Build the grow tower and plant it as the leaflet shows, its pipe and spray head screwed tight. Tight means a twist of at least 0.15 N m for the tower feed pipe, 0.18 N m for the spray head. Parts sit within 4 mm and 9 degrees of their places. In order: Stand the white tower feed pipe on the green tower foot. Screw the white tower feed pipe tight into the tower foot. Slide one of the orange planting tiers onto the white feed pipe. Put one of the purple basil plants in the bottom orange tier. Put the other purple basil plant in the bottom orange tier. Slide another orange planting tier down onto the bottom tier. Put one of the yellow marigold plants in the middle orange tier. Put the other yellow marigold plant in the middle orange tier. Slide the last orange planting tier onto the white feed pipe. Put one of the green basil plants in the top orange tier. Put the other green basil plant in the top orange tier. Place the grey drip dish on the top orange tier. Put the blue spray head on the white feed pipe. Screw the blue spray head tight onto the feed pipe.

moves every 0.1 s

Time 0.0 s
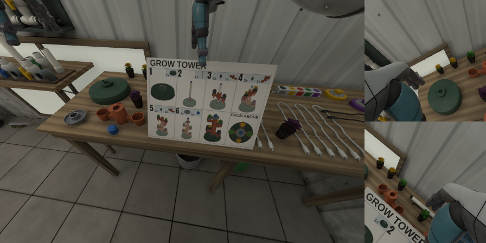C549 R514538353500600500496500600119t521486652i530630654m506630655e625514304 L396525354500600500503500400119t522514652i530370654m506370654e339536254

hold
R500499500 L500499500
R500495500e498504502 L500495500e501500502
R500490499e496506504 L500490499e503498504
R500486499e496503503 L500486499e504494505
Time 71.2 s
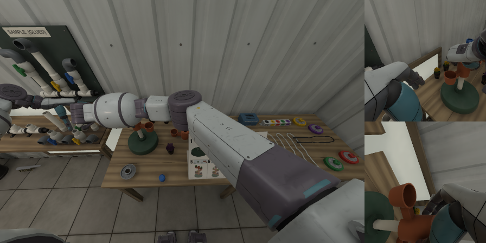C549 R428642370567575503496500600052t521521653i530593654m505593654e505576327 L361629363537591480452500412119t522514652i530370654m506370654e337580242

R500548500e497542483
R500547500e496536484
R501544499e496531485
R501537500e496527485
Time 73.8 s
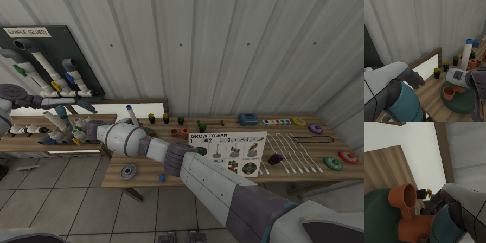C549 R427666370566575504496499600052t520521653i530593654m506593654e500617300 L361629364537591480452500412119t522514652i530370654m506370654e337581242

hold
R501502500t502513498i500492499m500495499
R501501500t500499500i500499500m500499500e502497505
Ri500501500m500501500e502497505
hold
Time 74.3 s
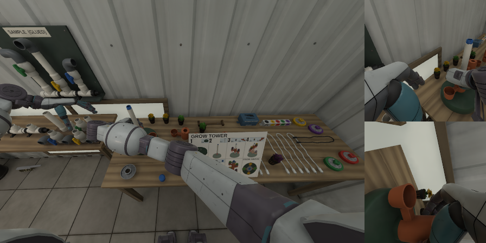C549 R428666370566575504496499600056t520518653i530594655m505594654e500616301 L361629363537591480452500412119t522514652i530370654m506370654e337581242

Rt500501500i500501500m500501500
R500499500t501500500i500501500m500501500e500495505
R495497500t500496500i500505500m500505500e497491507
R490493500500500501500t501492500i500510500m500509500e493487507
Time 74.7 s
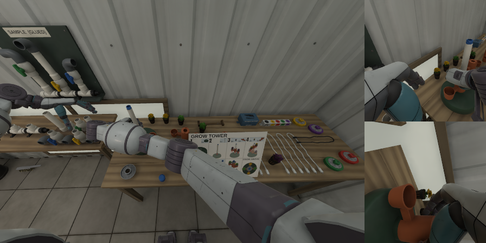C549 R426666370566575503496499600061t520516653i530598655m505598654e500614303 L361628363537591480452500412119t522514652i530370654m506370654e336580242

R481488497499500504500t501490500i500511500m500511500e490483508
R475482494499500507500i500508500m500509500e491479511
R476481484499500511500e500483514
R483483474500501513500t500504500i500498500m501497500e513490516
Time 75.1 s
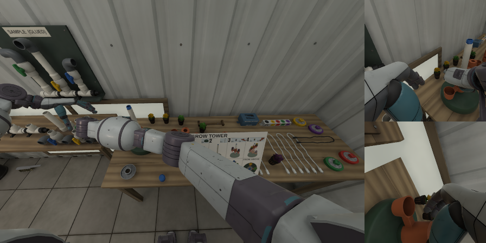C549 R418660365558581503495500600080t521508653i530608655m505608654e498607307 L361629363537591480452500412119t522514652i530370654m506370654e337580242

R495485464500501514500t501506500i500498500m501498500e528496520
R506487456499501514500t501513500i500493500m500496500e537497523
R521491454498500514500t500501500i500498500e549497527
R532492458498501515500t500505500i500496500m500497500e558496528
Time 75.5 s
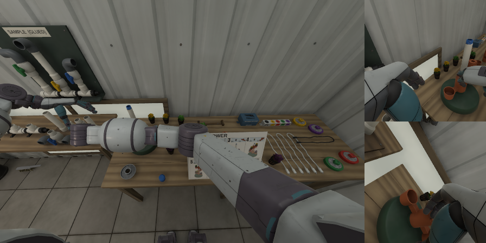C549 R420655349541591504495498600067t522516653i530603655m506604654e512606316 L361628364537591480452500412119t522514652i530370654m506370654e337581242

R546495472498501515500t499496500i500501500m500499500e568501524
R555497486497501514500e576499522
R560497498497501514500t500496500e580500516
R560494503498501514500e581502508
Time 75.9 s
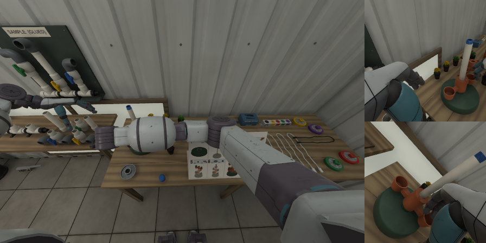C549 R440654343521598502496499600069t521513653i530603655m506603654e541605324 L361628363537591480453500412119t522514652i530370654m506370654e337580242

R559489505498501514500e581505499
R557484506499501513500e579503495
R556485505499501512500e576501490
R555493501499500510500e573502485
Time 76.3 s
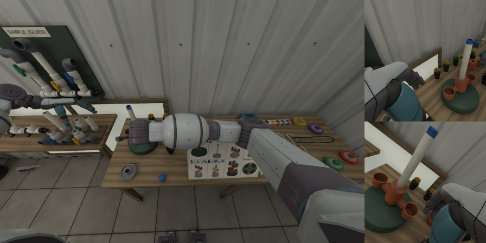C549 R462649345503600501497499600070t521513653i530603655m506603654e573606323 L361628363537591480453500412119t522514652i530370654m506370654e337580242

R551508495499500506500e563504481
R546524488e552507478
R540533484e542509477
R534533485e536508478
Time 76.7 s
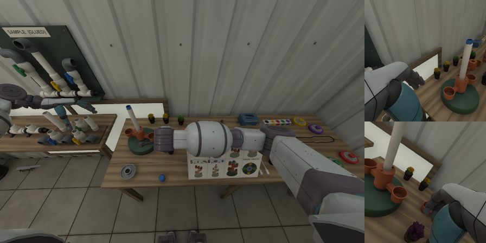C549 R479658340500600500497500600070t521513653i530603655m506603654e595609314 L361628363537591480453500412119t522514652i530370654m506370654e336580242

R525526489e527506483
R517517492e517504488
R508507497e509501495
hold
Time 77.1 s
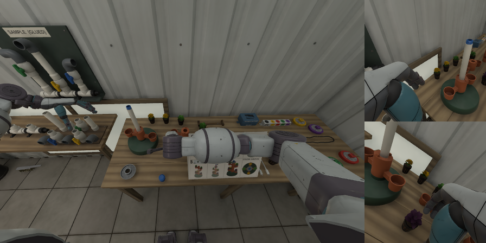C549 R485663337500600500497500600070t521513653i530603655m506603654e603610309 L361628363537591480452500412119t522514652i530370654m506370654e336580242

R500501500
hold
hold
R499504503
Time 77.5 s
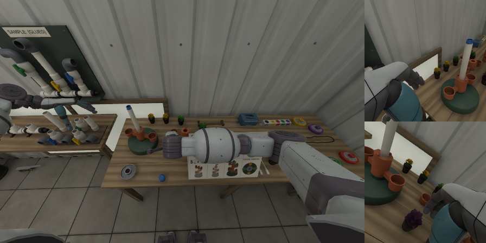C549 R486664337500600500497500600070t521513653i530603655m506603654e603610309 L361628363537591480452500412119t522514652i530370654m506370654e337580242

R497509508
R493518515
R490525520500500501500
R489529522e489506501
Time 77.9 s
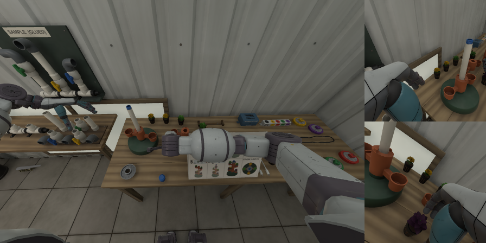C549 R483672343500600500497500600070t521513653i530603655m506603654e600612309 L361628363537591480452500412119t522514652i530370654m506370654e337580242

R490528521t500503500i500498500m500498500e488505502
R493526515t500506500i500495500m500495500e491506500
R497525506t500509500i500492500m500492500e495508496
R500521500t500510500i500490500m500490500
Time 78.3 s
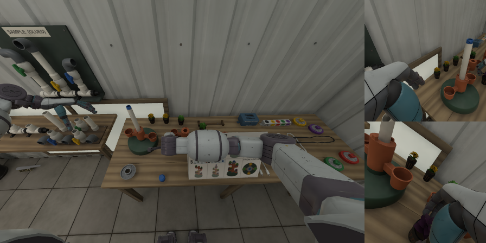C549 R480682348500600500497500600056t522520653i530597655m506596654e597615309 L361628363537591480452500412119t522514652i530370654m506370654e337580242

R501514500t500510500i500489500m500489500
R500509499t499500500i500499500m500499500
Rt500501500i500499500m500501500
R500502500t500507499i500496499m500500499
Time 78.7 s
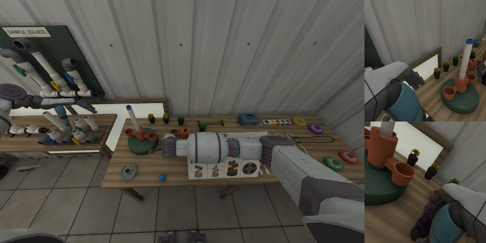C549 R480685348499600500497500600048t521524653i530592655m506592654e597616308 L361628363537591480452500412119t522514652i530370654m506370654e337580242

Rt501512498i500491498m500495499
hold
Rt501510498i500492499m500495499
hold
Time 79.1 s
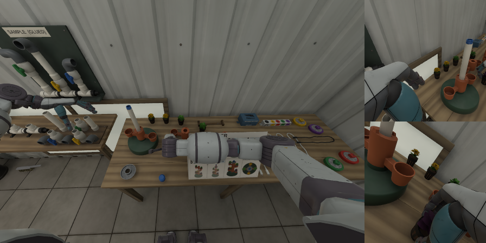C549 R480685348499600500497500600044t521526653i530590654m506590654e597616308 L361628363537591480452500412119t522514652i530370654m506370654e337580242

R500498500
R500493500
R500486500
R500477500e501491507
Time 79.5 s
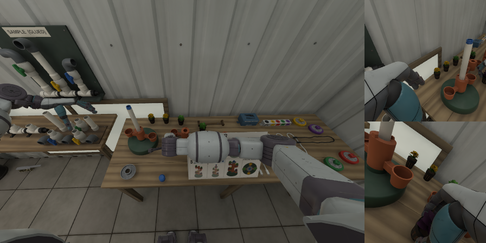C549 R481681348499600500497500600044t521526653i530590654m506590654e597616308 L361628363537591480452500412119t522514652i530370654m506370654e337580242

R499472500e501489509
R499475500e500490507
R500484500
R500492499
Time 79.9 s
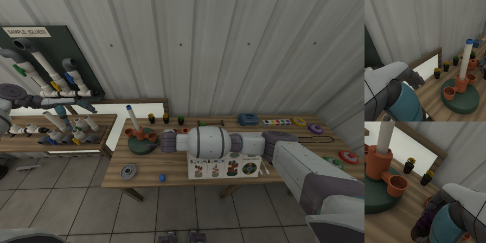C549 R481673349499600500497500600044t521526653i530590654m506590654e598612311 L361628364537591480452500412119t522514652i530370654m506370654e337580242

hold
hold
hold
R498493500
R493486500
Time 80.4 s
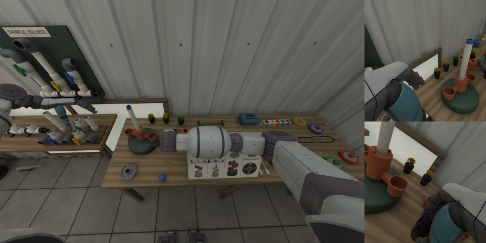C549 R480672348499600500497500600044t521526653i530590654m506590654e597612311 L361629363537591480452500412119t522514652i530370654m506370654e337580242

R482477498
R470474495e471497515
R458476493e458498518
R450481493e449501517
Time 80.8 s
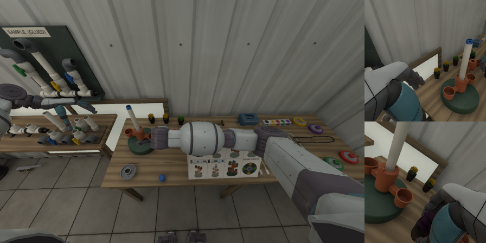C549 R470662347499600500497500600044t521526653i530590654m506590654e587611316 L361628363537591480452500412119t522514652i530370654m506370654e336580242

R446487492e445503513
R446488493e444502510
R446488494e444500508
R446491494500500500500e444500505
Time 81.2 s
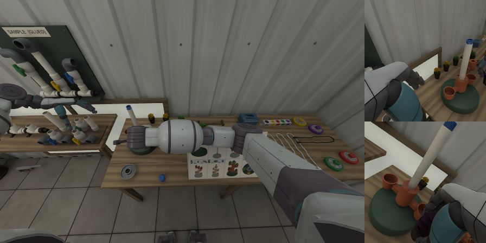C549 R448657344500600500497500600044t521526653i530590654m506590654e565612320 L361628363537591480452500412119t522514652i530370654m506370654e337580242

R445494495e444500502
R445496497e445498500
R445498499e446494500
R446499502e448481506
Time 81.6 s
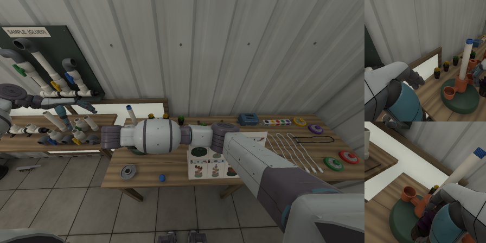C549 R426656343500600499497501600044t521526653i530590654m506590654e543611321 L361628363537591480452500412119t522514652i530370654m506370654e337580242

R451498514e454476508
R460496528e462477506
R474496542e476484504
R486494550e487485505
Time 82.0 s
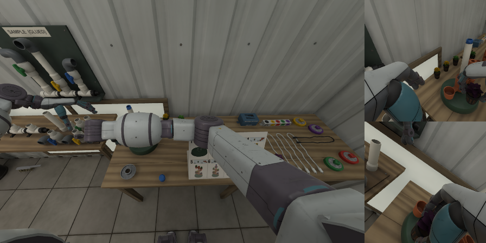C549 R410655352501600499497501600044t521526653i530590654m506590654e527602323 L361628363537591480452500412119t522514652i530370654m506370654e337580242

R495495553e493486506
R498498549e495487505
R499501538
R499501526
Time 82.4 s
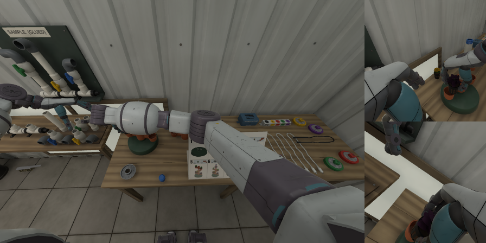C549 R407654371500600499497501600044t521526653i530590654m506590654e523597325 L361628363537591480452500412119t522514652i530370654m506370654e337580242

R500502512
hold
hold
hold
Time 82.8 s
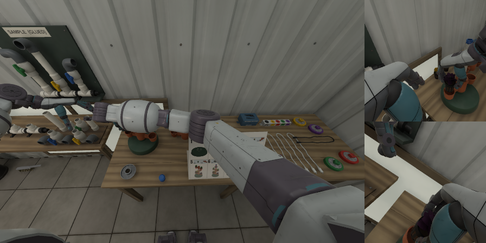C549 R407654374500600500497500600044t521526653i530590654m506590654e523597325 L361629363537591480452500412119t522514652i530370654m506370654e337581242

hold
hold
R500503500
R500507499501500500500
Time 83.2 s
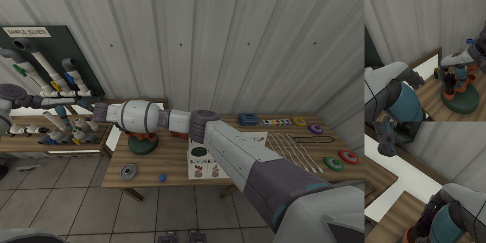C549 R407655374500600500497500600044t521526653i530590654m506590654e523597325 L361629364537591480452500412119t522514652i530370654m506370654e337581242

R501512499
R501515499
R501517501
R500518501
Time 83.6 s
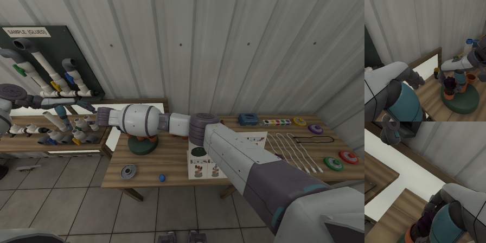C549 R408661374500600501497499600044t521526653i530590654m506590654e523600324 L361628364537591480452500412119t522514652i530370654m506370654e337581242

R500517501e499505498
R500515500e499503498
R500510501
R500506500
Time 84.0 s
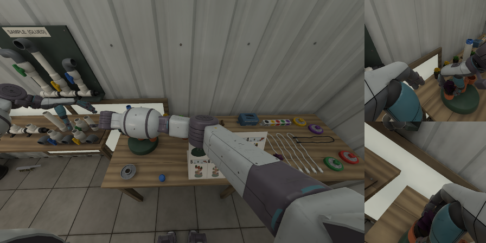C549 R408666374500600501497499600044t521526653i530590654m506590654e522601323 L361628364537591480452500412119t522514652i530370654m506370654e337580242

R500504500
hold
hold
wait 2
R500499500t501505500i499496500m500498500
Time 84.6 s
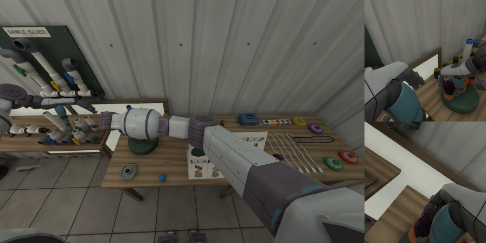C549 R407667374500600501497499600044t521526653i530590654m506590654e522602322 L361629364537591480452500412119t522514652i530370654m506370654e337581242

R500498500t499500500i500499500m500499500
Rt500499500i500501500m500501500
hold
R500499500t501500500i500501500m500502500
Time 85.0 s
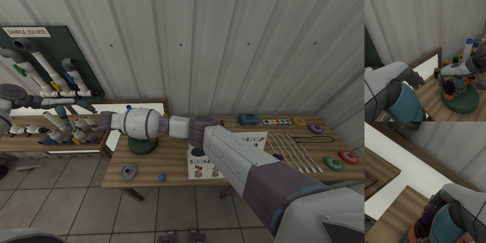C549 R408666374499600501497499600047t521524653i530591655m506591654e522602322 L361629363537591480452500412119t522514652i530370654m506370654e337581242

R500498500t500499500i500501500
R500492500t500495500i500506500m500505500
R500484500t500492500i500509500m500508500
R500472500t500491500i500510500m500510500
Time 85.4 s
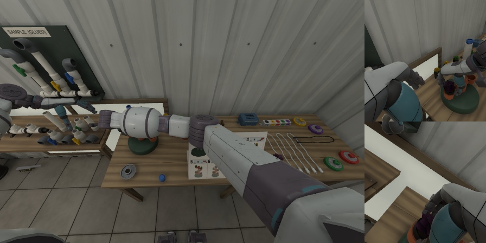C549 R408663374499600501497499600057t521519653i530597655m505596654e523601323 L361629363537591480452500412119t522514652i530370654m506370654e337580242

R500464500e503483511
R500458500e503469517
R500456500e503464518
R500450500t500499500e502464516
